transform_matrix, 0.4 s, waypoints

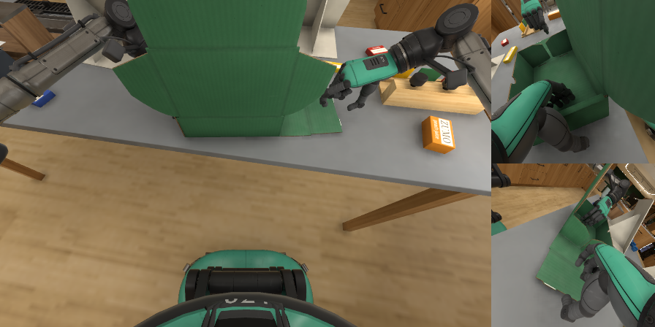R 539 -234 38, 0 18 -98, -1 98 18, 37, tips 15 11 112, 15 82 113, 7 44 74, -10 40 66, -21 39 60. L 530 142 23, -28 2 -96, -5 100 4, 73, tips 15 -3 124, 21 -91 125, 5 -90 125, -11 -89 121, -28 -92 108. Base. Head 0 47. Camera 186 0 396, 47 0 -88, 0 -100 0
right matrix: -1.000 -0.015 0.005 0.539 -0.014 0.984 0.175 -0.234 -0.008 0.175 -0.984 0.038; gripper: 0.037; thumb: 0.015 0.011 0.112; index: 0.015 0.082 0.113; middle: 0.007 0.044 0.074; ring: -0.010 0.040 0.066; little: -0.021 0.039 0.060
left matrix: -0.957 -0.054 -0.285 0.530 -0.064 0.998 0.025 0.142 0.283 0.042 -0.958 0.023; gripper: 0.073; thumb: 0.015 -0.003 0.124; index: 0.021 -0.091 0.125; middle: 0.005 -0.090 0.125; ring: -0.011 -0.089 0.121; little: -0.028 -0.092 0.108
base: 0.000 0.000 0.000
head: 0.001 0.819

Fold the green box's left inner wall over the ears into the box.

right matrix: -1.000 -0.014 -0.003 0.545 -0.014 0.990 0.141 -0.233 0.001 0.141 -0.990 0.021; index: 0.015 0.083 0.114; little: -0.021 0.039 0.059
left matrix: -0.949 -0.053 -0.311 0.529 -0.074 0.996 0.056 0.143 0.307 0.077 -0.949 0.007; thumb: 0.015 -0.002 0.124; middle: 0.004 -0.091 0.125; ring: -0.018 -0.097 0.123
head: 0.003 0.818
